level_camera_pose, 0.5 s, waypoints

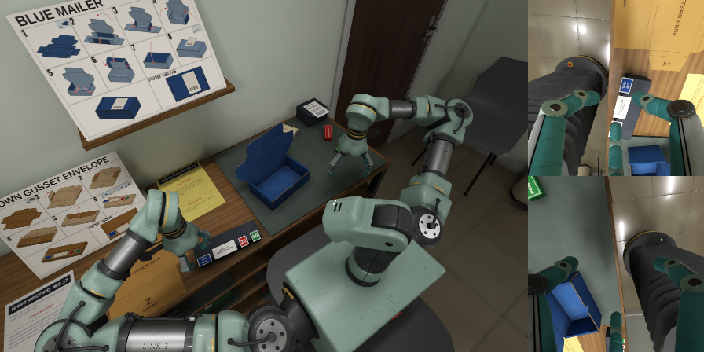R 248 681 590, 0 100 0, -6 0 -100, 112, tips 0 -64 147, 55 32 147, -55 32 147. L -249 681 288, 0 100 0, -92 0 40, 51, tips 0 34 146, 29 -17 146, -29 -17 146. Base. Camera 862, -5 77 64, 100 6 0
R562670398500600500494500400112t500500500i500500500m500500500 L438670322500600500408500540051t500500500i500500500m500500500 B500500500

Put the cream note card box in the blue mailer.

R562670397500600500494500400112 L438670322500600500408500540052 B503476570
